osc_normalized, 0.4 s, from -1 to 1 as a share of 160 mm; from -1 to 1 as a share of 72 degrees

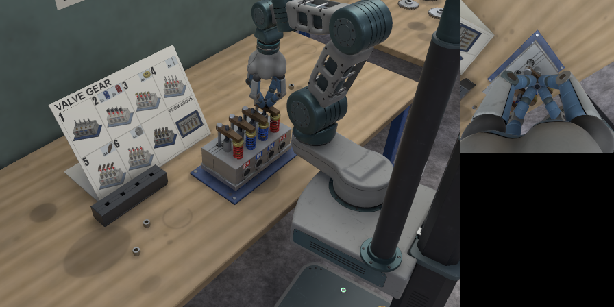R 406 -97 191, 0 0 -100, -100 6 0, 13, tips 0 -16 157, 16 0 157, 0 16 157, -16 0 157. Base. Camera -172 883 996, 43 -61 -67, -82 -58 -1

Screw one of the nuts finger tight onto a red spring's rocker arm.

[-0.001, 0.002, 0.005, 0.000, 0.001, 0.020, 1.00, 0.000, -0.023, 0.015, 0.042, 0.000, 0.026, 0.000, 0.049, 0.030, -0.042, 0.000, 0.023, 0.000, 0.000, 0.000]
